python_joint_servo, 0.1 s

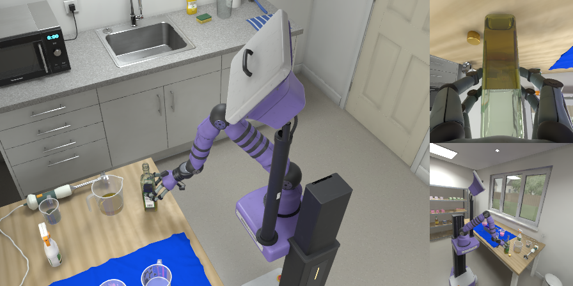R joints -49 42 -2 124 -27 -42 -80, 405 477 925, 31 75 -58, -93 38 0, 55, tips 19 -35 146, 18 35 146, -18 34 146, -18 -36 146. Torso joints 582. Camera -876 835 2458, 64 -34 -69, -46 -89 2
arm.servo_j([-0.858, 0.729, -0.043, 2.163, -0.469, -0.733, -1.403])
arm.gripper.move(0.055)
arm.move_thumb(0.019, -0.035, 0.146)
arm.move_index(0.018, 0.035, 0.146)
arm.move_middle(-0.018, 0.034, 0.146)
arm.move_ring(-0.018, -0.036, 0.146)
torso.move(0.582)

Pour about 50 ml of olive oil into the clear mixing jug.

arm.servo_j([-0.865, 0.668, -0.049, 2.162, -0.477, -0.679, -1.399])
arm.gripper.move(0.040)
arm.move_thumb(0.018, -0.010, 0.139)
arm.move_index(0.018, -0.003, 0.133)
arm.move_middle(-0.018, -0.004, 0.133)
arm.move_ring(-0.018, 0.003, 0.133)
